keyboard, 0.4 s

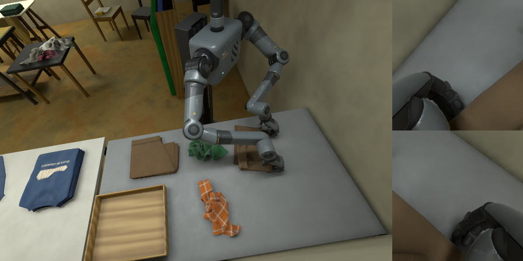R 315 975 400, -19 98 1, 98 19 -9, 50, tips 17 14 123, 27 80 125, 6 80 124, -16 80 121. L 341 972 605, -16 99 4, -97 -17 18, 50, tips 17 -14 123, 27 -80 124, 6 -80 124, -16 -80 121. Base. Camera 999, -9 82 56, 99 10 0

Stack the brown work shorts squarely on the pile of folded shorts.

R> a1 f5 x1 L> a1 f5 w1 x1
